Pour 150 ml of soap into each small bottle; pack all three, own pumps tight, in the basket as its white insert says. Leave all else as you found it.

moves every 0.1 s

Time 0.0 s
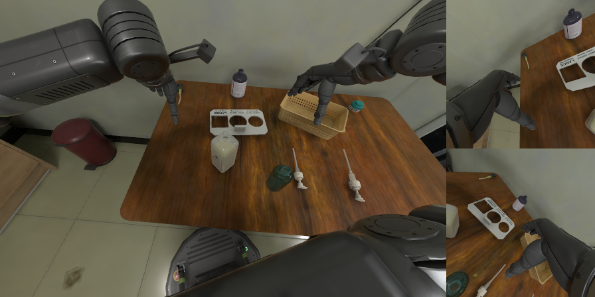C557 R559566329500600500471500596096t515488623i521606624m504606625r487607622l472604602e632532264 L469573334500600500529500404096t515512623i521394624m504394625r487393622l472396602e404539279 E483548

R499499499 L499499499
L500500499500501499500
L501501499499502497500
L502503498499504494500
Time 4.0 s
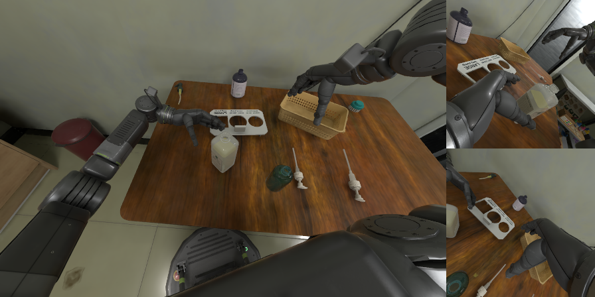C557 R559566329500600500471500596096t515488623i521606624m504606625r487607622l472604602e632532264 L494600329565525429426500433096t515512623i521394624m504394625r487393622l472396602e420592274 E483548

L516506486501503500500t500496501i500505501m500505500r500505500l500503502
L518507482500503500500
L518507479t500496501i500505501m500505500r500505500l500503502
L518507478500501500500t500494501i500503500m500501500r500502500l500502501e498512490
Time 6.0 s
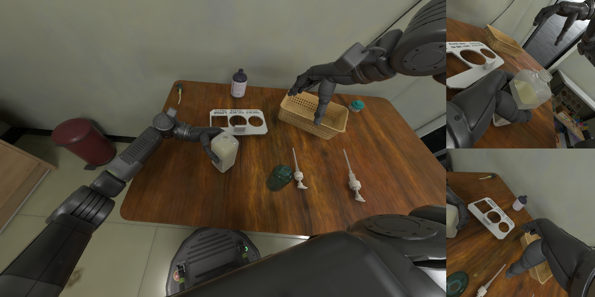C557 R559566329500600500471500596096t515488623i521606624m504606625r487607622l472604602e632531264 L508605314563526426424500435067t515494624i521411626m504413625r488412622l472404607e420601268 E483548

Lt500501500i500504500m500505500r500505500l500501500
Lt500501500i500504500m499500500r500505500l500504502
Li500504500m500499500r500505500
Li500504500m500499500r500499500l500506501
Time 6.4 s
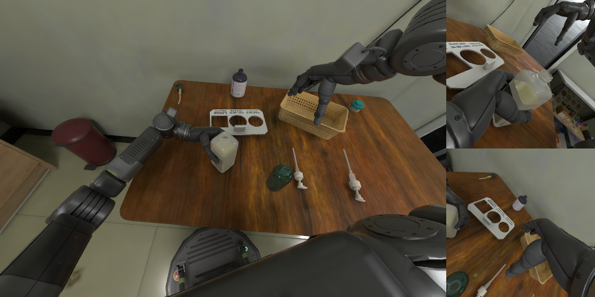C557 R559566329500600500471500596096t515488623i521606624m504606625r487607622l472604602e632532264 L508605315563526426424500435066t515496624i521416626m504414625r488416622l472409609e420601268 E483548

Li500504500
Lt500490500m500503500r500501500l500508500
Lt501476498i500510499m500506499r500503500
Lt502463495i500517498m500510499r500504500
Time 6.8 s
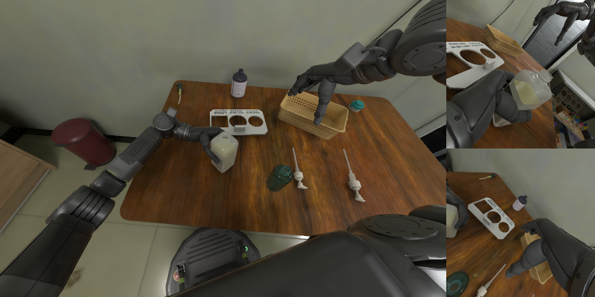C557 R559566329500600500471500596096t515488623i521606624m504606625r487607622l472604602e632532264 L508605314563526426424500435062t515493624i521417625m504416625r488416622l472417609e420601268 E483548

Lt502463493i500519497r500505500l500503500
Lt502462492i499521497m500511498l500504501
Lr500506499
hold
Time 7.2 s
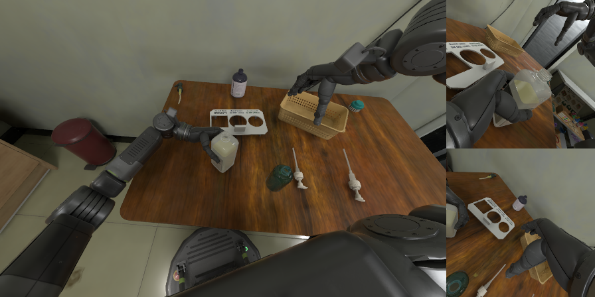C557 R559566329500600500471500596096t515488623i521606624m504606625r487607622l472604602e632532264 L508605314563526426424500435060t517491624i520417625m504416625r487417621l472419609e420601268 E483548

Li500521497l501502500
hold
hold
hold
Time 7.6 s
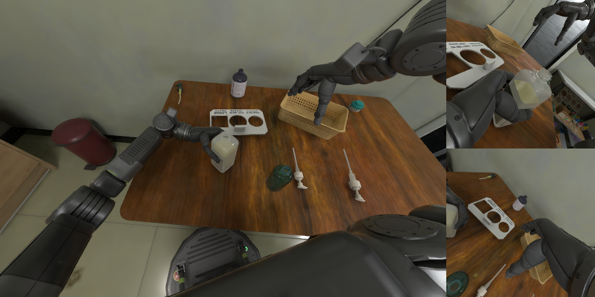C557 R559566329500600500471500596096t515488623i521606624m504606625r487607622l472604602e632532264 L508605314563526426424500435059t517491624i521417625m504417625r487417621l473419609e420601268 E483548

Lt499463492
L499498499
hold
hold
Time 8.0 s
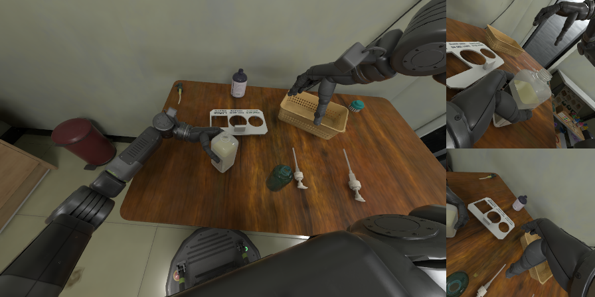C557 R559566329500600500471500596096t515488623i521606624m504606625r487607622l472604602e632532264 L508605314563526426424500435060t516491624i521417625m504416625r487417621l472418609e420601268 E483548

L499498499
L499495499
L499490499
L500481499
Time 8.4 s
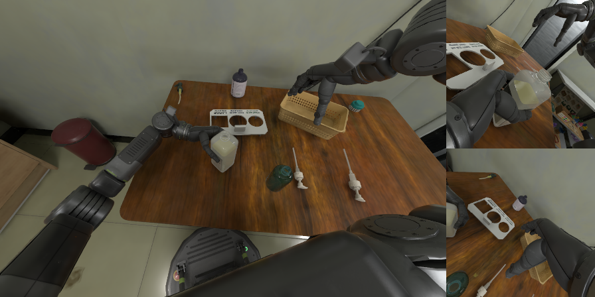C557 R559566329500600500471500596096t515488623i521606624m504606625r487607622l472604602e632531264 L508603314563526426424500435060t515491624i521417625m503416625r487417621l472418609e420601268 E483548

L500473499
L500463499
L499455500
L499448499e493479512
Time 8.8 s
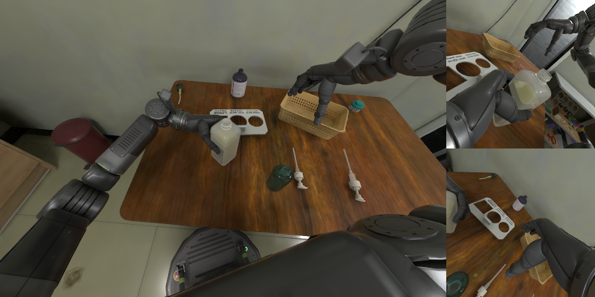C557 R559566329500600500471500596096t515488623i521606624m504606625r487607622l472604602e632531264 L508589315563526426424500435060t515491624i521417625m503416625r487417621l472418609e418597270 E483548

L499446499e493476513
L499450499e495477512
L500456499e498480511
L500467499e499485508
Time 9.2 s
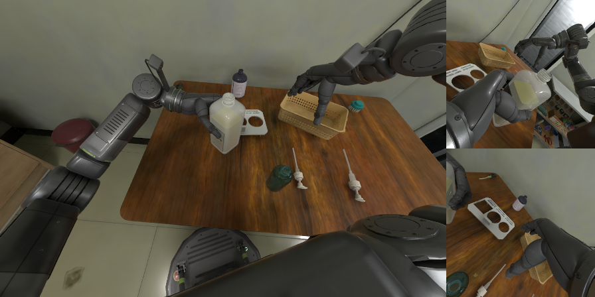C557 R559566329500600500471500596096t515488623i521606624m504606625r487607622l472604602e632532264 L508572315563526426424500435059t515491624i521417625m503416625r487417621l472418609e415588275 E483548

L500477498e500490506
L499488499e500495503
Le500498501
hold
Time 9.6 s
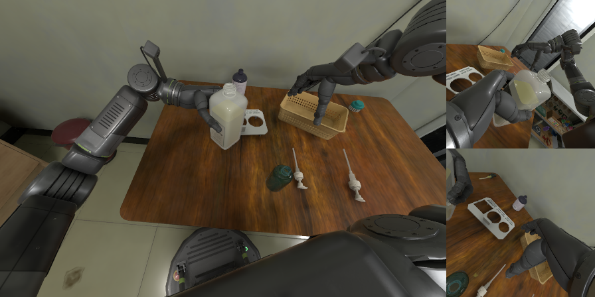C557 R559566329500600500471500596096t515488623i521606624m504606625r487607622l472604602e632532264 L508567314563526426424500435059t515491624i521417625m503416625r487417621l472418609e415585277 E483548

hold
B497497502
B490490506
B479479513
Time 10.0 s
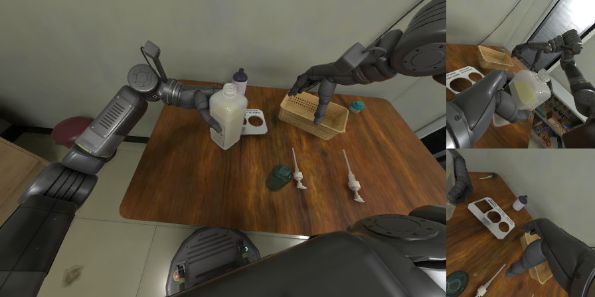C557 R559566327500600499471501596096t515488623i521606624m504606625r487607622l472604602e632532261 L508567313563525426424500435059t515491624i521417625m503416625r487417621l472418609e415585275 E483548

B469468519
B462460523
B459456525
B459456525
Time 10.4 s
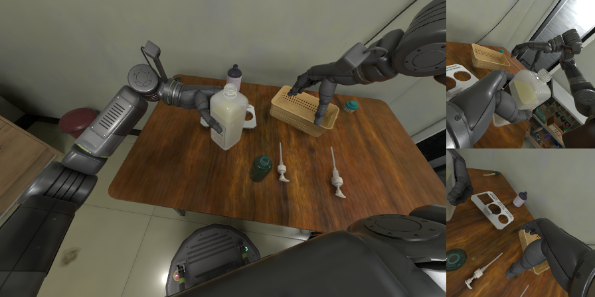C556 R563563328500600500470500595096t515488623i521606624m504606625r487607622l472604602e634529264 L512564313563526427424500434059t515491624i521417625m503416625r487417621l472418609e417583277 E483548

B462460523
B469467519
B478477514
B489488508
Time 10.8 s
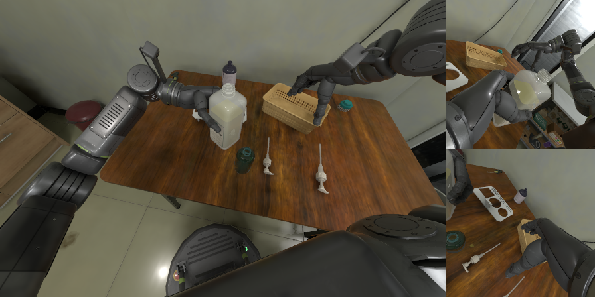C557 R559567327500600500470500595096t515488623i521606624m504606625r487607622l472604602e631532263 L508568312563526427424500435059t515491624i521417625m503416625r487417621l472418609e414587274 E483548

hold
hold
hold
hold
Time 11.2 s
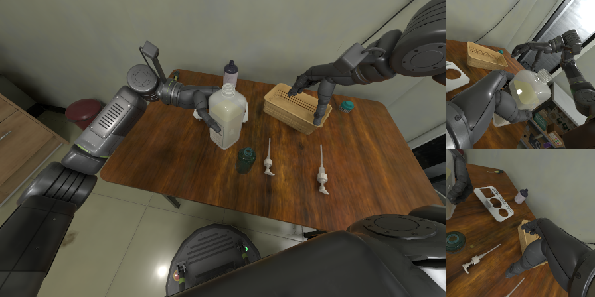C557 R559567327500600499470501595096t515488623i521606624m504606625r487607622l472604602e633532262 L508568312563525427424500435059t515491624i521417625m503416625r487417621l472418609e416586273 E483548

hold
hold
hold
hold
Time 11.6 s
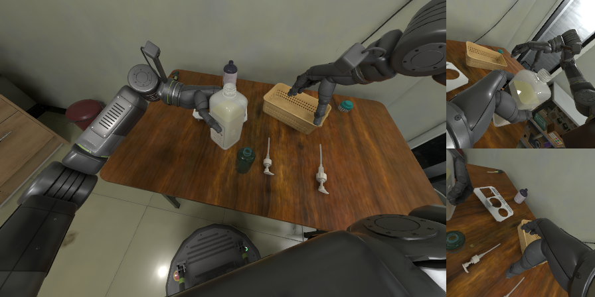C557 R559567327500600500470500595096t515488623i521606624m504606625r487607622l472604602e632533262 L508568312563526427424500435059t515491624i521417625m503416625r487417621l472418609e416586273 E483548

hold
hold
hold
R498499498500500501500
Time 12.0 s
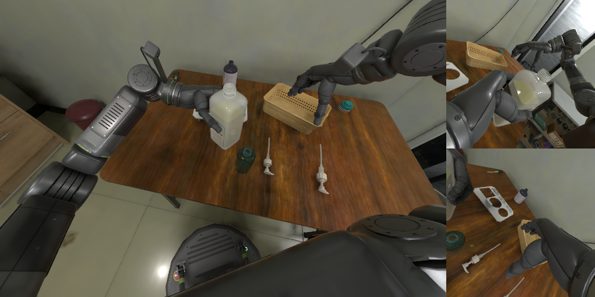C557 R559567327500600500470500595096t515488623i521606624m504606625r487607622l472604602e632533262 L508568312563526427424500435059t515491624i521417625m503416625r487417621l472418609e416586273 E483548

R495499497498500503500
R490500495497501506500
R486501494495501508500
R482500492493502511500e500502503
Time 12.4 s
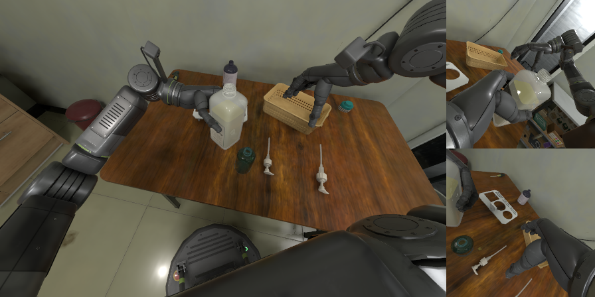C557 R555567325491599494471503596096t515488623i521606624m504606625r487607622l472604602e632534263 L508568312563526427424500435059t515491624i521417625m503416625r487417621l472418609e416586273 E483548

R478500490491502514500e499502504
R474498488489503518500e500506504
R471496487486504520500e500507506
R469494486483506522500
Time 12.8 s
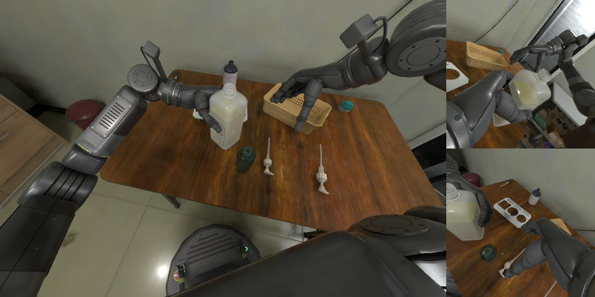C557 R544567320467592479474512596096t515488623i521606624m504606625r487607622l472604602e632535265 L509568312563526427424500435059t515491624i521417625m503416625r487417621l472418609e416586273 E483548

R468490485481507524500
R467485484478508527500
R467480484475509529500
R468475486471510530500e500515507
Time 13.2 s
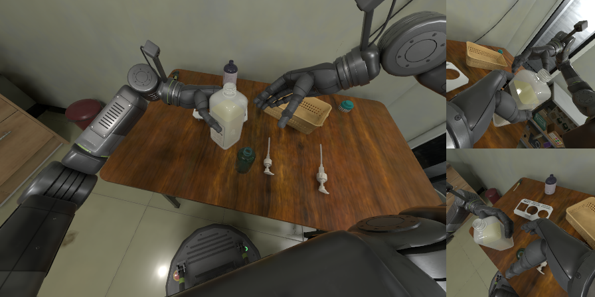C557 R529559313433562459476534591096t515488623i521606624m504606625r487607622l472604602e632539267 L509568312563526427424500435059t515491624i521417625m503416625r487417621l472418609e416586273 E483548

R471470489468511530500e500516507
R476465494465512531500e500518506
R481461499461513532500e501518504
R488457506458513533500
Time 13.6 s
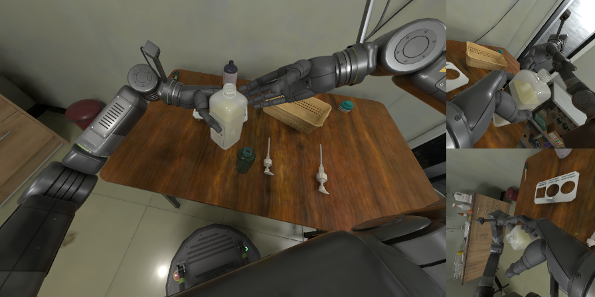C557 R520543312410505456469564570096t515488623i521606624m504607625r487607622l472604602e632545269 L509568312563526427424500435060t515491624i521417625m503416625r487417621l472418609e416586273 E483548

R495456513455513533500
R503457521451514534500
R511461528448513535500e502523497 Li499519497m501509499r501505500l500502500
R522467537445512535500e503521494
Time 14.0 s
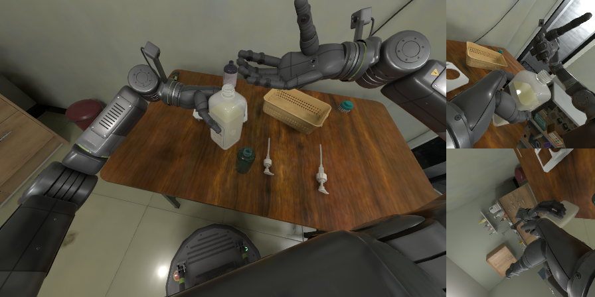C557 R522525323418443493443578526096t515488623i521606624m504607625r488607622l472604602e632552269 L508568312563526427424500435060t513492624i520418625m504417625r487417621l472418609e416586273 E483548

R531475543443511536500e502517492
R537487547443510536500e502519490
R543496549442509537500e502517489 Ll500503500
R549508548442508538500e503517485
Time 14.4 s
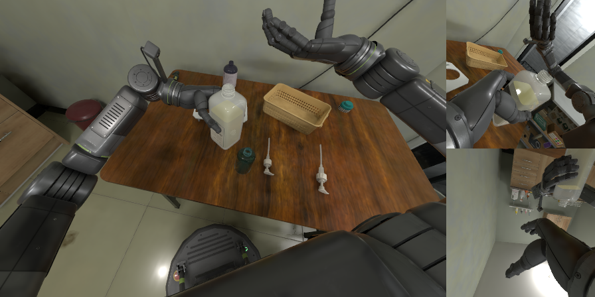C557 R540520346456431558411542484096t515488623i521606624m504607625r488607622l472604602e633559266 L508568312563526427424500435060t513492624i520418625m504417625r487417621l471418609e416586273 E483548

R552520545441508539500e503516483
R550524540445508538500e502510486 Lt504462492l501504501
R543525534450508535500e502503490
R531519529458507529500
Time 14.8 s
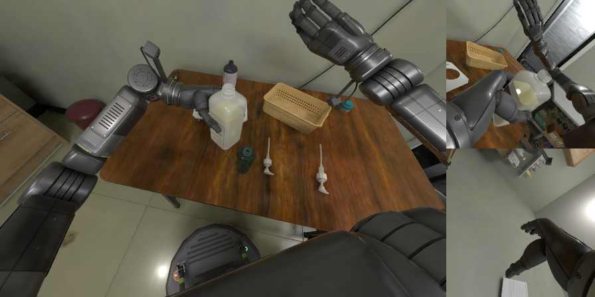C557 R560532364490478597403480485096t515488623i521606624m504607625r488607622l472604602e634563260 L508568312563526427424500435060t514492624i520418625m504417625r488417622l472418609e416586273 E483548

R517509524464507522500e500486507 Ll501502500
R505504518468505516500e499482513
R500507512468503514500
R500516505465502517500
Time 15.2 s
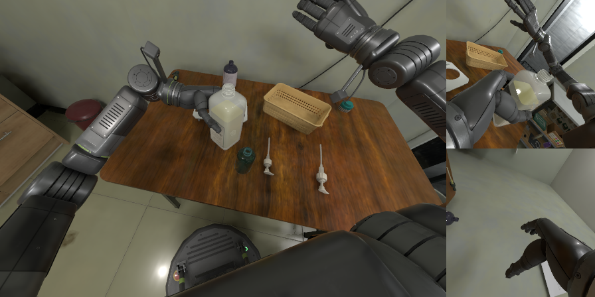C557 R563538371496524597411455507096t515488623i521606624m504607625r488607622l472604602e634556264 L508568312563525427424500435060t514492624i520418625m504417625r488417622l472418609e416586273 E483548

R503527498461502522500
R505533490458502527500
R505536484456502529500e502501493 Le501499501
R503532478457502528500e503500492
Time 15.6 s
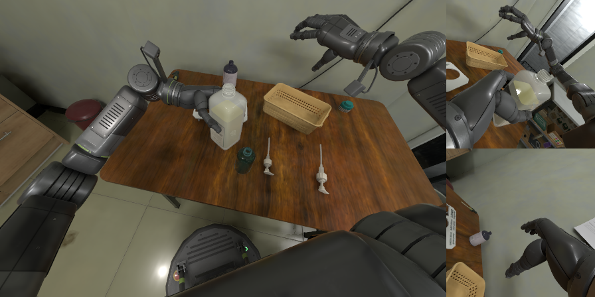C557 R565553366480570569431440541096t515488623i521606624m504607625r488607622l472604602e634556264 L508568312563526427424500435060t514492624i520418625m504417625r488417622l472418609e416586273 E483548

R500527474459502527500e503501491
R497519471461501526500e503501492
R496513470463500525500e502500493
R495507469465500523500e502499493
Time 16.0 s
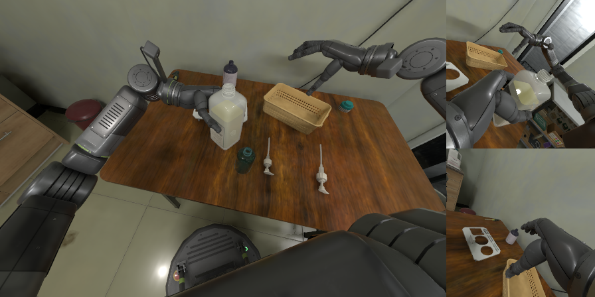C557 R563562354452584526452451573096t515488623i521606624m504607625r488607622l472604602e635556260 L508568312563526427424500435060t514492624i520418625m504417625r488417622l472418609e416586273 E483548

R495502469467499521500e502500493
R495497470470498519500e502499494
R496494472472498517500e502500494
R497491474475497516500e502498495
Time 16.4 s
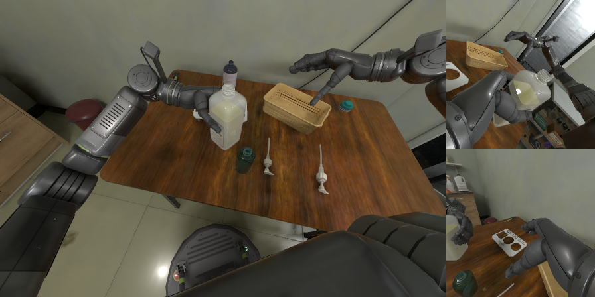C557 R561561341431572491461473588096t515488623i521606624m504607625r488607622l472604602e635556257 L508568312563525427424500435060t514492624i520418625m504417625r488417622l472418609e416586273 E483548

R497489476478497514500e502498495
R498488478480497513500e501498495 Lt504462492r500505500
R499488481483497511500e502499496
R499488484485497509500e501499497
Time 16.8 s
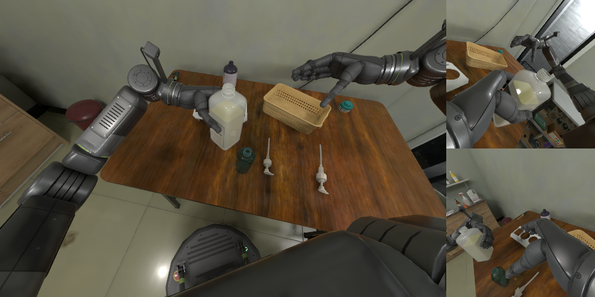C557 R560556332421554471460491591096t515488623i521606624m504607625r488607622l472604602e636555255 L508568312563526427424500435060t515492624i520418625m504417625r487417622l472418609e416586273 E483548

R499489486488497507500e501500498
R499490488490497506500e501500498
R500493491493498505500e501500498
R500494493495499503500e501499498
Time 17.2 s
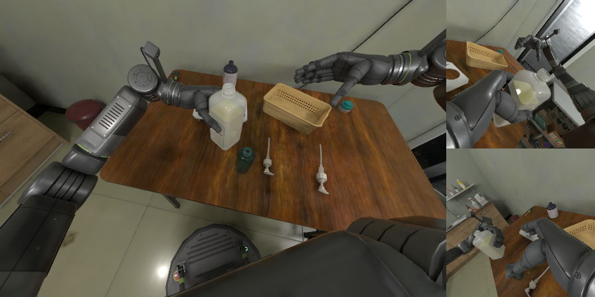C557 R560552328418543462458499591096t515488623i521606624m504607625r488607622l472604602e636555254 L508568312563526427424500435060t515492624i520418625m504417625r487417622l472418609e416586273 E483548

Re500499499
hold
hold
hold
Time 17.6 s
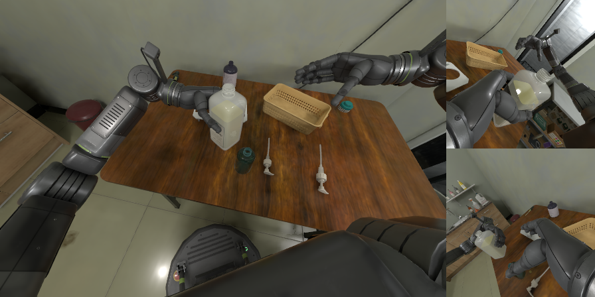C557 R560552328418543462458500591096t515488623i521606624m504607625r488607622l472604602e636555254 L508568312563526427424500435060t515492624i520418625m504417625r487417622l472418609e416586273 E483548

hold
hold
R499498498
R499497497
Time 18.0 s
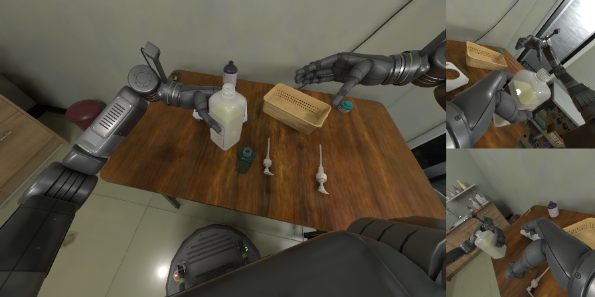C557 R560552327418543462458500591096t515488623i521606624m504607625r488607622l472604602e636555254 L508568312563526427424500435060t515492624i520418625m504417625r487417622l472418609e416586273 E483548

hold
hold
hold
R497504497 L499501500502499502500
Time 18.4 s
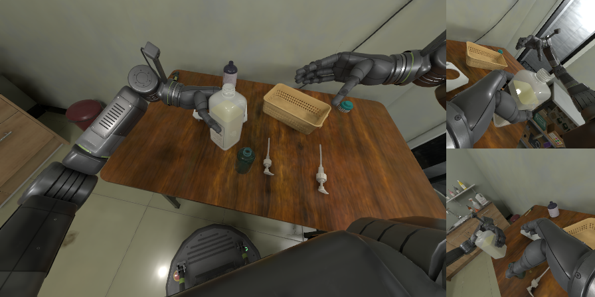C557 R560552327418543462458500591096t515488623i521606624m504607625r488607622l472604602e636555254 L508568312563526427424500435060t515492624i520418625m504417625r487417622l472418609e416586273 E483548

R495510496 L499504501503498503500
R491520494e499507495 L499508502506497506500t502462492i501520497
R488527493500500501500e500513494 L498513503508496509500e496498502
R485537491e499518493 L498518504511495512500e492491500
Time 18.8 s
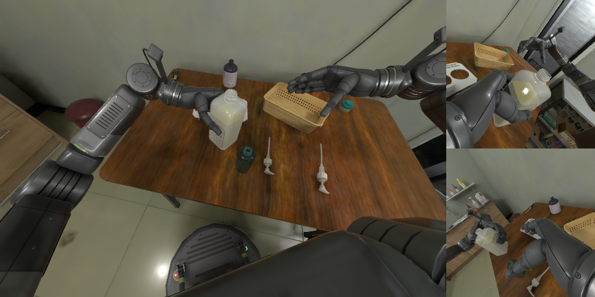C558 R556560325418542461458500591096t515488623i521606624m504607625r488607622l472604602e636557252 L508573313563538432427499431060t515492624i521418625m504417625r487417622l472418609e414585273 E483548

R484541489e499519492 L499519505512494513500e490487499
R482545488e498521492 L499521505513494514500e490487500
R482545488e497522494 L499523505513494514500e492490500
R482545489e497517496 L499522506513494514500e493490500
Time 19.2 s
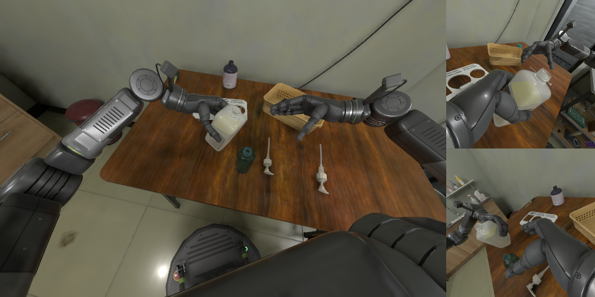C557 R549579321418542461457500590096t515488623i521606624m504607625r488607622l472604602e635566249 L508584317559560446434498425060t515492624i521418625m504417625r487417622l472418609e410581273 E483548

R482544489 L499522506513494514500e494490501
R484541490 L499521506513494514500e494490502
R486534491 L499520505513494515500e496489502
R490524494 L500515503513495515500e498486504
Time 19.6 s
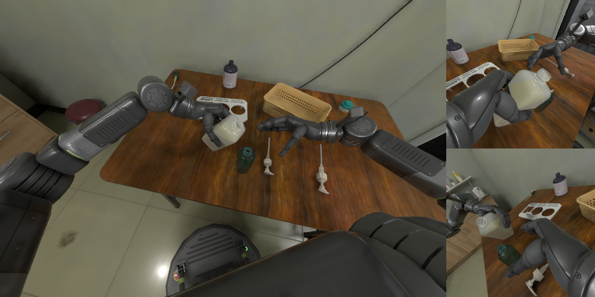C557 R543595317418541461457500590096t515488623i521606624m504607625r488607622l472604602e635568249 L508594320548579463441499420060t515492624i521418625m504417625r487417622l472418609e408577273 E483548

R493515495 L500510502513496515500e501484506
R497508497 L500503501513498515500e503481509
L500498499512499516500
L501494498512500516500
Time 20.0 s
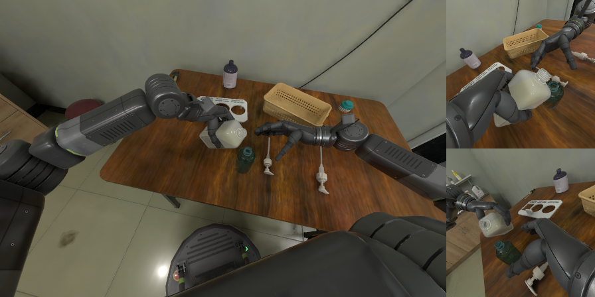C557 R542598317418542461457500591096t515488623i521606624m504607625r488607622l472604602e635569250 L507596321531593479443500418060t516492624i521418625m504417625r487417622l472418609e409571276 E483548

L502492498512500516500
L502491497511500515500
L502492497509500513500
L500494498506500509500
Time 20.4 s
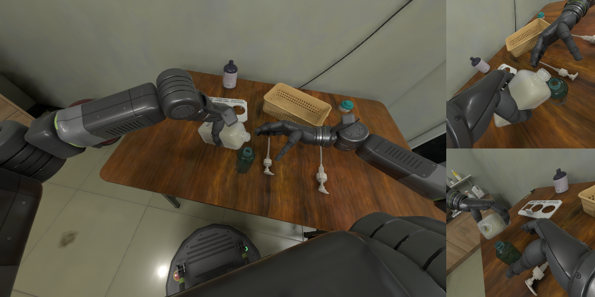C557 R542598317418542461458500591096t515488623i521606624m504607625r488607622l472604602e635569250 L507594321512599492443500418060t516492624i521418625m504417625r487417622l472418609e413562280 E483548

L500495498504500506500
Lt500462492l501502500
hold
L500498499500500501500
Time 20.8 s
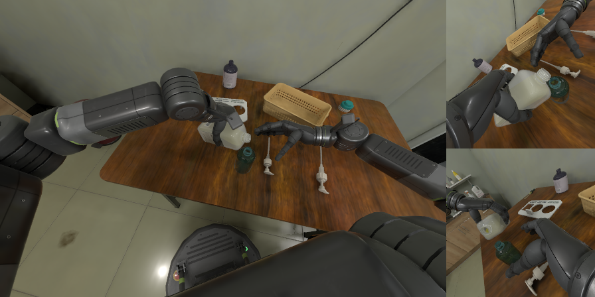C557 R542598317418542461458500591096t515488623i521606624m504607625r488607622l472604602e635568250 L507594321509599494443500418060t516492624i521418625m504417625r487417622l473418609e414560281 E483548

hold
L500497498
hold
hold
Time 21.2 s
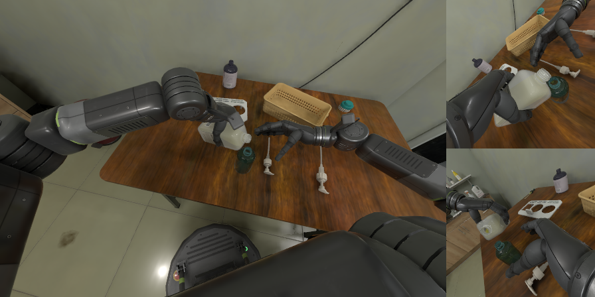C557 R542598317418542461458500591096t515488623i521606624m504607625r488607622l472604602e635568250 L508594321508600494443500418060t516492624i521418625m504417625r487417622l473418609e414560281 E483548

hold
L499498499
L500499499501501501500
L500500500501501503500
